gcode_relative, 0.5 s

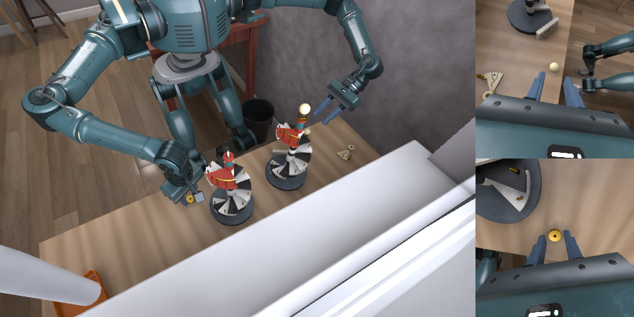R 489 -269 25, 0 1 -100, 36 -93 -1, 35. L 480 248 68, -4 -70 -71, -100 6 0, 37. Base. Camera 833 -307 677, -49 29 -82, 53 85 -1

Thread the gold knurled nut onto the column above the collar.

T1 G91 G1 X0.0 Y0.2 Z-9.4
